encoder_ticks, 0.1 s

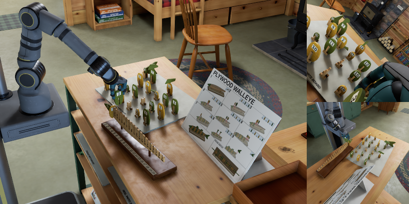R joints 28 6 -18 123 51 51 -93, 381 -162 170, -3 12 -99, 96 29 0, 26, tips 11 12 104, 13 64 105, 6 38 53. Torso joints 581. Base. Camera -118 -1549 1059, 36 76 -53, 90 -43 0
2362,2111,1847,3446,2630,2626,995,26,11,12,104,13,64,105,6,38,53,581,0,0,2048

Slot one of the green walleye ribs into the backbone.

2373,2091,1833,3478,2641,2587,1018,11,13,32,100,15,44,100,6,38,53,581,0,0,2048
